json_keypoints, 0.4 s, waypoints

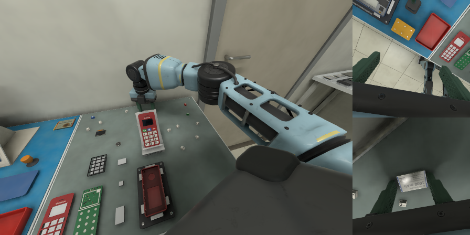R 689 -194 14, 0 0 -100, -63 -78 0, 56. L 417 364 213, 0 0 -100, 0 -100 0, 110. Base. Head -35 43. Camera 213 -47 409, 60 -42 -68, -57 -82 0
{"right": {"points": [688.9, -193.4, 133.6, 713.0, -164.5, 13.5, 665.1, -223.4, 13.7]}, "left": {"points": [416.8, 364.5, 333.2, 416.9, 299.4, 213.2, 416.8, 429.4, 213.2]}, "base": [0.0, 0.0, 0.000], "head": [-0.609, 0.751]}

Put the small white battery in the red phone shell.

{"right": {"points": [688.7, -192.9, 131.8, 712.8, -164.1, 11.7, 664.9, -222.9, 11.9]}, "left": {"points": [416.8, 364.5, 333.1, 416.9, 299.5, 213.2, 416.8, 429.5, 213.1]}, "base": [-0.1, 0.2, 0.000]}
